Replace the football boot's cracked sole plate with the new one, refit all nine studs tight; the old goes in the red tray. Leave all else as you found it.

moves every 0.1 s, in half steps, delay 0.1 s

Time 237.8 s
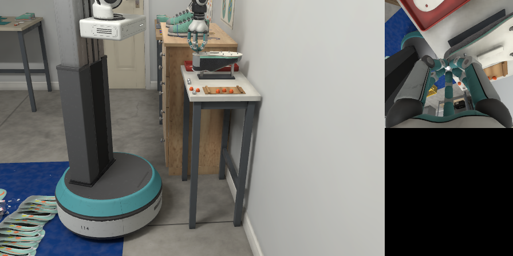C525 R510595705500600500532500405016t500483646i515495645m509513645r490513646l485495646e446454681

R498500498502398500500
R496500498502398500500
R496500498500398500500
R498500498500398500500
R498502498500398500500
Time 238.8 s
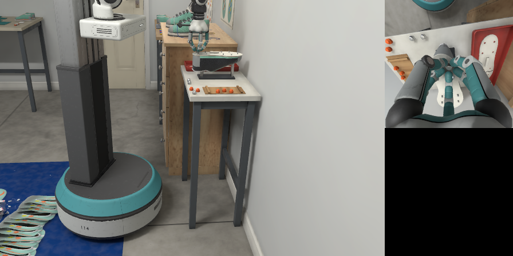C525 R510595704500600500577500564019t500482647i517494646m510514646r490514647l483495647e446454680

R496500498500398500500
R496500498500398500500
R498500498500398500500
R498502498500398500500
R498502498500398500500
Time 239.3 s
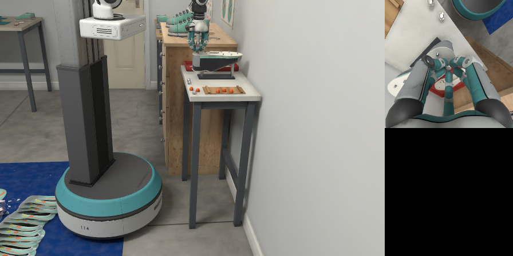C525 R510595705500600500481500598019t500482647i517494646m510514646r490514647l483495647e446454681

R496500498500398498500
R496500498500398498500
R496500498500398500500
R498502498500398500500
R498502498500398500500
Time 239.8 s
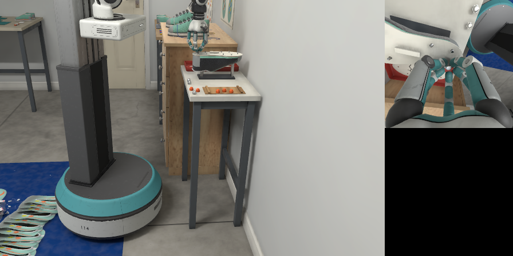C525 R510595705500600500413500549019t500482647i517494646m510514646r490514647l483495647e446454681

R498504498500410500500
R496508498500448500500
R496512498t500503500i499501500m499498500r501498500l502500500
Rt500502499i499501499m499499499r501498499l502500499
R498504498t500508496i490504495m494491495r507491494l511503494
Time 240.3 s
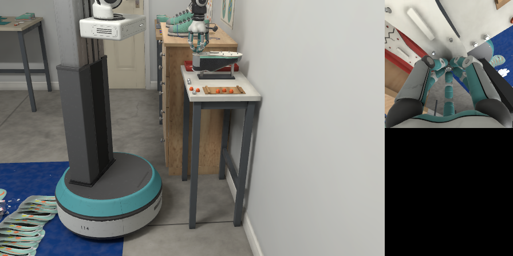C525 R510597704500600500401500489018t500483647i516494646m510514646r490514647l483495647e447454681

Rt500514492i482506489m489485489r512484488l520506488
Rt500516490i480506487m488483487r513482486l522507485
Ri482505488l521506486
Rt500515490i482505488r512482486l522506485
Rt500510494i487504491m492489491r509487490l515504490
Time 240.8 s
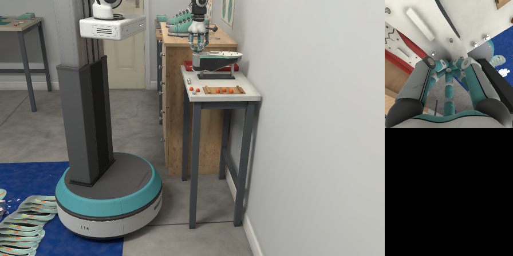C525 R510597705500600500401500489008t500488644i511497643m507509643r493510644l488497644e447454681

Ri486505491m491488491r509486490l516505490
R496506498500512500500t500511494i485505490m490487490r510485489l517505489
R496506498500550500500t500512493i484505489m490487489r510484488l518506488
R496506498500586500500t500513492i483505488m489486488r511483487l519506487
R496506498500602498500t500514491i482506487m489485487r512483486l520506486
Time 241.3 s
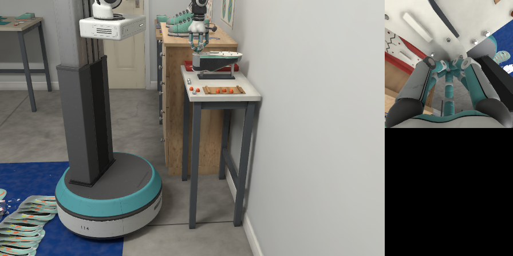C525 R510596705500600500401500514008t500488644i511497644m507509644r494510644l488496644e447454681

R498506498500604498500i481506486m488484486r512482485l521507485
R498506498500604500500t500515490i480506485m487483485r513481484l522507484
R498506498500604500500
R498506498500604500500
R498506498500604500500
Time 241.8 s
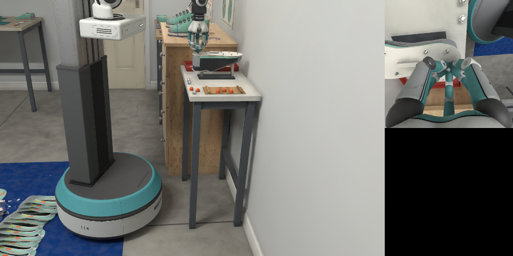C525 R510596705500600500447500585007t500488644i511497644m507509644r494510644l488496644e447454681

R498506498500604500500
R498506498500604500500
R498506498500604500500
R498506498500604500500
R498506498500602500500
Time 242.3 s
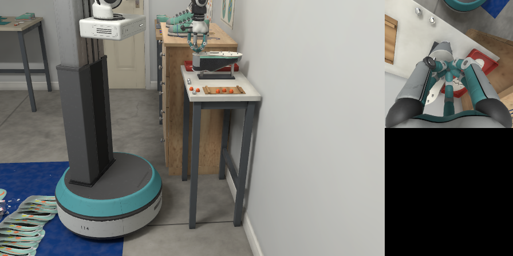C525 R510596705500600500549500587007t500488644i511497644m507509644r494510644l488496644e447454681

R496506496500602500500
R496506496500604500500
R496506496500604500500
R496506498500604502500
R496506498500604502500
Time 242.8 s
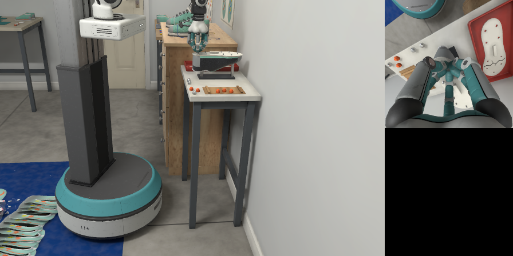C525 R510596705501600500598499519008t500488644i511496643m508508644r494511644l488497644e447454681

R496506498500604500500
R496506498500604500500
R496506496500606502500t500515490i481510485m484485484r511479483l524503483
R496506496500606502500
R496506496500604500500t500515490i480513484m481486483r508477483l524500483
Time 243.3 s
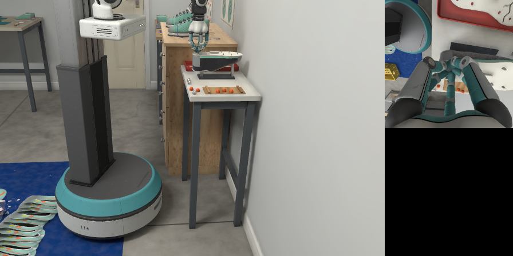C525 R510596705500600500571500430009t500489643i509491643m513505643r499513644l487502644e447454681

R498506498500604500500
R500506498500606500500
R500504496500606498500m478491486
R498504496500604500500m479492487r502477485l522494486
R498502496500604500500l521492487
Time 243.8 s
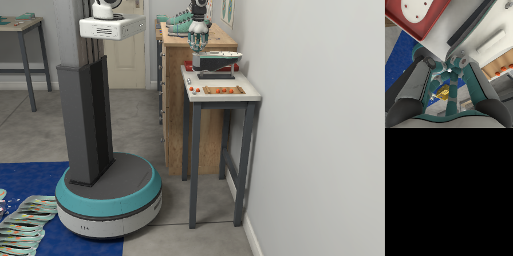C525 R510597705500600500473500404010t500489643i509489643m514498640r507513641l491510640e447455681

R496504496500606500500t500514491m480494489r500478487
R498506498500590500500r499482490l516492491
R498506498500548500500
Rt500493504i507505503m497515506r484503508l490487509
Rt500497502i501507500m493509504r487498505l496488506
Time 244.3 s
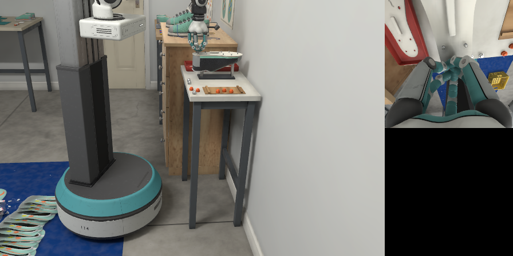C525 R510596705500600501418500443007t500490643i510490643m513499640r508509639l495509638e447454681

R498508498500502500500t500505497i490510493m487499496r495488497l507491499
Rt500515491i478511484m483488487r506480487l521498487
Rt500514491m485488487r506481487
R500508498t500508495i488506492m490493493r504488493l513500493
R500504498t500501499i499501499m498499499r501498499l502500499
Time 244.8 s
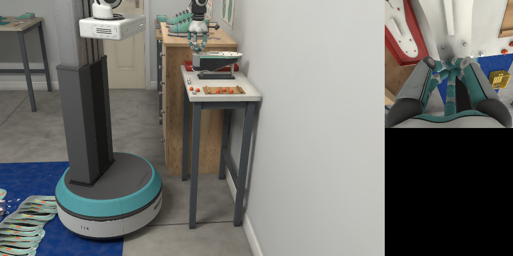C525 R510596704500600500417500444007t500487644i511493644m510505643r500511643l489504643e447454681

R498496498t500499500i501500500m501500500r499500500l499500500
R498484498500496498500t500499500i502500500m501501500r499501500l499499500
R494474494500486500500t500497501i503500500m501504501r496503501l496496501
R491472485500464500500t500495501i504501501m501507502r493504502l495495502
R488478477500442500500t500495501i504502501m501507502l495493502
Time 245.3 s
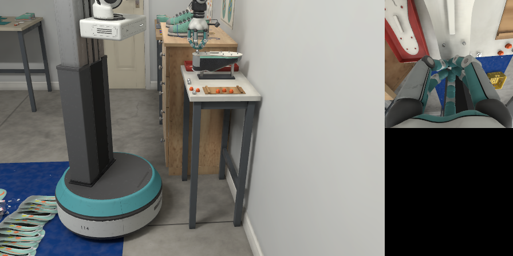C525 R510592704500600500422500437013t500485645i514492645m512507644r497514644l486502644e445453680

R484488471500424500500t500497501m500507502r493502502l496494502
R482496467500410500500i502501501
R484500465500406500500t500499501m500503501l499497501
R482502465500404500500r498500501
R482502465500404500500
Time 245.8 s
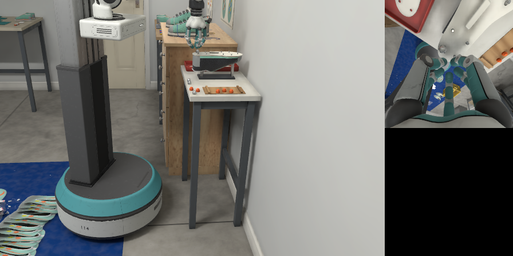C525 R506590695500600500498500400023t500480647i518494647m512515646r489516646l482494646e440449675

R482500465500404500500
R482504465500404500500
R482508465500404500500
R482514465500406500500
R484522467500408500500
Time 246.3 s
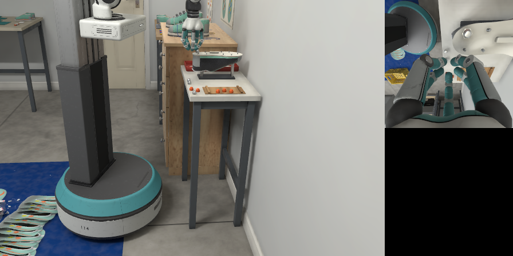C525 R502591686500600500577500437024t500480647i518494647m512515646r488516647l482494646e438448672

R486536471500422500500
R488552477500440500500
R491570487500466500500
R496582494500488498500
R498568498
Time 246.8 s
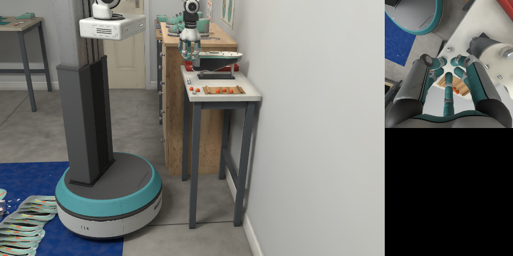C525 R500605681499600500598501478024t500480647i518494647m512516646r488516647l482494646e446452671

R496544498
R494522498500500500500
hold
hold
hold
R498514500
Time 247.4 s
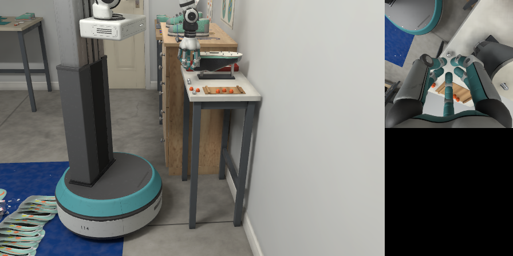C525 R500613681500600500598500478024t500480647i518494647m512516646r488516647l482494646e455458673

R498530500
R498552498
R498564498
R498558498
R496544498
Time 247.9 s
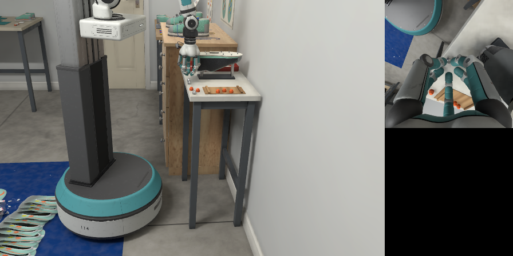C525 R500623681499600500598501478024t500480647i518494647m512516646r488516647l482494646e463465674

R496530498
R498520498
hold
hold
R496504500t500504500i497501500m498498500r502498500l503501500
